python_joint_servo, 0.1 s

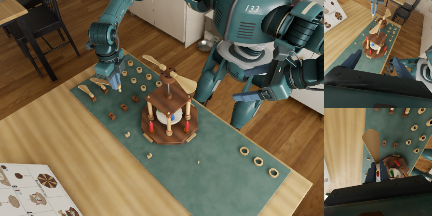R joints 110 14 -112 52 -65 89 -80, 600 -135 217, 1 0 -100, -91 -41 -1, 11. L joints 114 81 -89 113 135 -69 -37, 403 232 337, 24 -75 -62, -95 -31 2, 90. Torso joints 399. Base. Camera 864 421 833, -39 -46 -79, -72 69 -5
right.servo_j([1.918, 0.250, -1.953, 0.915, -1.136, 1.551, -1.393])
right.gripper.move(0.011)
left.servo_j([1.989, 1.406, -1.554, 1.969, 2.354, -1.200, -0.639])
left.gripper.move(0.090)
torso.move(0.399)
base.move(0.000, 0.000, 0.000)

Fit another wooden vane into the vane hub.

right.servo_j([1.995, 0.222, -1.901, 0.948, -1.121, 1.631, -1.485])
right.gripper.move(0.000)
